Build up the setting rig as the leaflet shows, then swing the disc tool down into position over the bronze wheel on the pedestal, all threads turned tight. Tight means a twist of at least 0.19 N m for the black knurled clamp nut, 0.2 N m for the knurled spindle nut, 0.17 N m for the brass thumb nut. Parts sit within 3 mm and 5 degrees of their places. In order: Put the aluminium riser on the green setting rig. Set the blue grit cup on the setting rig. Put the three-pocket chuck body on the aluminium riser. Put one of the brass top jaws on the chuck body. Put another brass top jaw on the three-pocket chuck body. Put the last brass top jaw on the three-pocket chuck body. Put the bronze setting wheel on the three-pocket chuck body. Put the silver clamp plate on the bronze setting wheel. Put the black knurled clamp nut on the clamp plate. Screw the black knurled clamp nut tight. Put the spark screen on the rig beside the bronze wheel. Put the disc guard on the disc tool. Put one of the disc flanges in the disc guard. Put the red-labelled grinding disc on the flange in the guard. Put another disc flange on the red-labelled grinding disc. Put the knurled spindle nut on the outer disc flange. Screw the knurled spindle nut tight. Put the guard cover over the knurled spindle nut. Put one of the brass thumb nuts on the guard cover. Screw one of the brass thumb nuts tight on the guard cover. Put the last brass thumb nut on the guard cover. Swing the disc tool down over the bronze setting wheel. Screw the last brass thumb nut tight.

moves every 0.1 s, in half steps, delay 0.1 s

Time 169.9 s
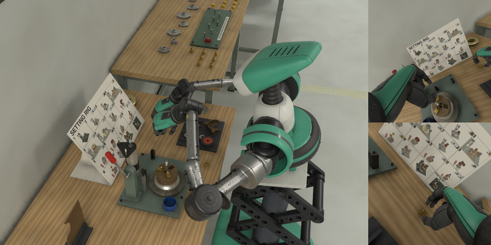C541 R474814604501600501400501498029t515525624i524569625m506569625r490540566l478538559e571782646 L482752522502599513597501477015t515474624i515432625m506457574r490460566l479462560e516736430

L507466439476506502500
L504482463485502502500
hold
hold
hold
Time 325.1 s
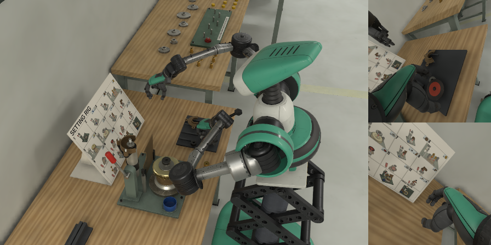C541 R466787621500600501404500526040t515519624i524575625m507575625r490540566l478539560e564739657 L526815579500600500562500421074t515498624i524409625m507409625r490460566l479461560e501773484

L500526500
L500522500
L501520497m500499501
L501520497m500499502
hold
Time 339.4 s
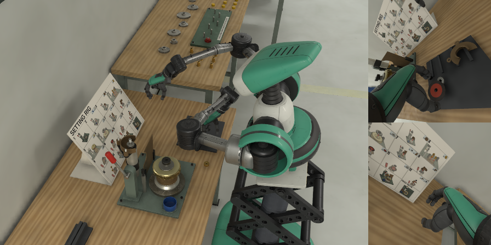C541 R466787621500600501404500526040t515519624i524575625m507575625r490540566l478539560e564739657 L525810582508597479599494508073t515497625i524409626m506409625r490460566l479461560e504752521

L502524496492494498500t500496500i500502500m500503500r500500499l500500499
L501522495495498499500t500502500i500499500m500499500r500500501l500500501
L501520495
L502514496i500499500m500498500
L501508497
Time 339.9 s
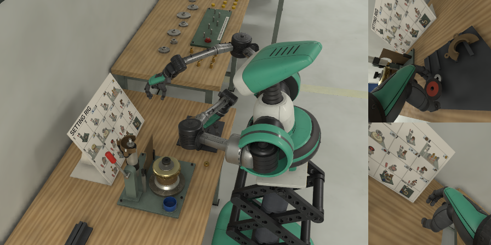C541 R466787621500600501404500526040t515519624i524575625m507575625r490540566l478539560e564739657 L526816580510596475599492512072t515496625i524409626m506410625r490460566l478461559e506754523

L502504499
hold
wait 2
Lt500497500i500504500m500505500
Lt500491500i500510500m500511500
Lt500491500i500511500m500512500
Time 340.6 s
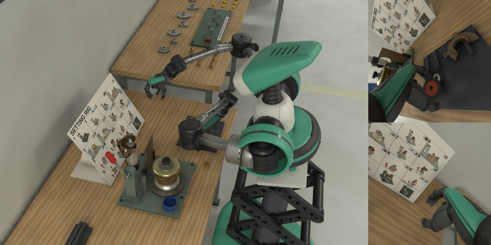C541 R466787621500600501404500526040t515519624i524575625m507575625r490540566l478539560e564739657 L526817580510596475599492512071t515496625i524410626m506410625r490460566l478461560e506754522

Lt500491500i500510500m500505500
Lt500504500i500505500m500500499
Lt500499499i500500499m500502499r500500499
Lt501493499i499501499m500505499r500500497l501500498
Lt501489500
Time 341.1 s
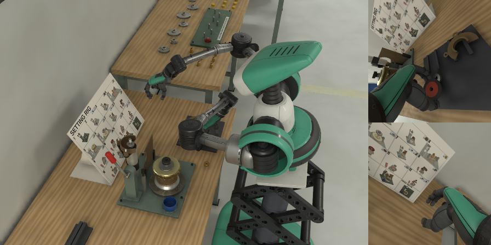C541 R466787621500600501404500526040t515519624i524575625m507575625r490540566l478539560e564739657 L526816580510596475599492512059t515493625i524420626m506419625r490460566l478461560e506754522

Lt501490500i499504500m500506500r500500497l501500497
Lt500491500i500505500r500500497
L500496500m500507499r500500497l501500498
L500488500r500500497l500500498
L500478500503502501500r500500497l500500498
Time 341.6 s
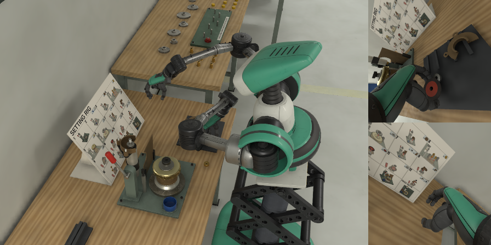C541 R466787621500600501404500526040t515519624i524575625m507575625r490540566l478539560e564739657 L526816580510596475599492512056t515491625i524419625m506420626r490460562l479461556e506754522

L500474500510506501500
L501472497519512505500r500499497l500499498
L502470496525518507500
L503468494527520507500
L503466494528520509500r499499499l500499498e478496457
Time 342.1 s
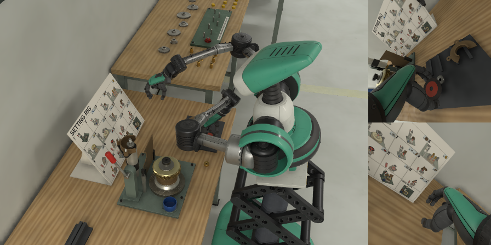C541 R466787621500600501404500526040t515519624i524575625m507575625r490540566l478539560e564739657 L526809581505599487600495501056t515491625i524420625m506420625r490459557l479460553e501750516

L503474494523516508500e484508463
L501486497
L500496500503502501500r500498499
hold
L502500499
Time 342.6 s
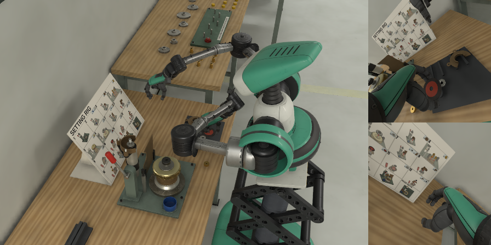C541 R466787621500600501404500526040t515519624i524575625m507575625r490540566l478539560e564739657 L526805580500600500600500492056t515491625i524420625m506420625r490458556l478459551e499751512

L498496497
L483476482500506500500e485462474
L462450466500514500500e473420444
L443432448500518500500e470404411
L434428436499518498500e475424388
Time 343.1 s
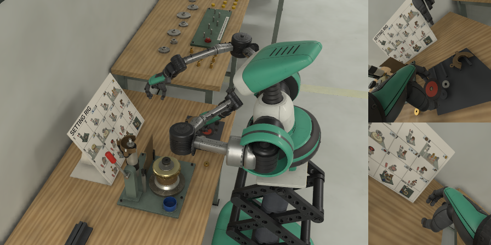C541 R466787621500600501404500526040t515519624i524575625m507575625r490540566l478539560e564739657 L521799576500600500599500486056t515491625i524420625m506420625r490457556l478459551e495739502

L429426432499518498500
L427428433499518498500
L426428434498518501500
L426430434498518501500
L426432431499516498500
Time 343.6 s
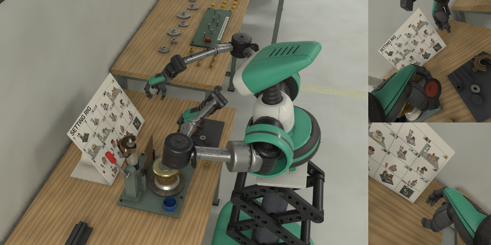C541 R466787621500600501404500526040t515519624i524575625m507575625r490540566l478539560e564739657 L505782560500600500596500472056t515491625i524420625m506420625r490457556l478459551e494731476

L426432431499516498500
L426432431500516500500
L425432432498516501500
L424432431498516501500
L424432431498516501500
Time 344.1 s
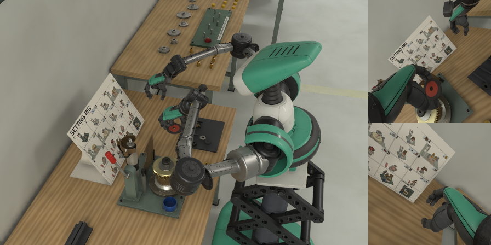C541 R466787621500600501404500526040t515519624i524575625m507575625r490540566l478539560e564739657 L484764541501600499590499457056t515491625i524420625m506420625r490457556l478459551e505729445

L425434430500516500500
L426434431500518500500
L424434431498518501500t499491499
L424434431498518501500
L427438433498518501500e510492490
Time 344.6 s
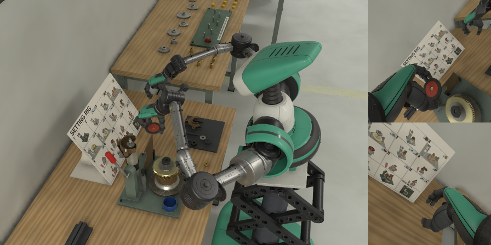C541 R466787621500600501404500526040t515519624i524575625m507575625r490540566l478539560e564739657 L465747523500600498583499444056t515491624i524420625m506420625r490457556l478459551e512730436

L431444436500518500500e505488497
L439454445498516501500e499488503
L451466454498514501500
L472482475
hold
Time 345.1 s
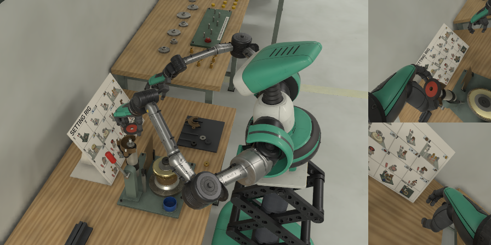C541 R466787621500600501404500526040t515519624i524575625m507575625r490540566l478539560e564739657 L450736509500600497574498433056t514491624i524420625m506420625r490457556l478459551e512728436

hold
hold
hold
L500520500
L502538499
